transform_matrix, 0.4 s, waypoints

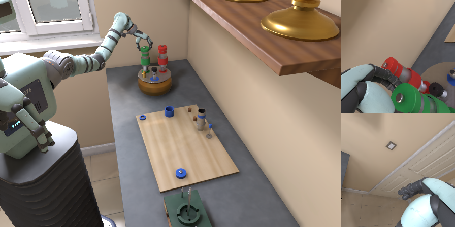R 496 -261 632, 0 0 -100, 100 0 0, 81, tips 13 -10 103, 18 89 104, 3 90 105. L 98 810 267, 5 9 -99, -88 -46 -9, 44, tips 14 -11 104, 20 -68 105, 6 -67 105. Base. Camera 841 -446 920, -33 71 -62, 91 42 0
right matrix: 0.001 1.000 0.002 0.496 1.000 -0.001 -0.002 -0.261 -0.002 0.002 -1.000 0.632; gripper: 0.081; thumb: 0.013 -0.010 0.103; index: 0.018 0.089 0.104; middle: 0.003 0.090 0.105
left matrix: 0.466 -0.883 0.051 0.098 -0.883 -0.460 0.094 0.810 -0.060 -0.089 -0.994 0.267; gripper: 0.044; thumb: 0.014 -0.011 0.104; index: 0.020 -0.068 0.105; middle: 0.006 -0.067 0.105
base: 0.000 0.000 0.000

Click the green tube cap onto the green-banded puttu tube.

right matrix: 0.001 1.000 0.002 0.496 1.000 -0.001 0.000 -0.261 0.000 0.002 -1.000 0.632
left matrix: 0.463 -0.886 -0.001 0.096 -0.886 -0.463 0.003 0.808 -0.003 0.000 -1.000 0.262; gripper: 0.029; thumb: 0.015 -0.025 0.102; index: 0.020 -0.061 0.105; middle: 0.005 -0.060 0.103
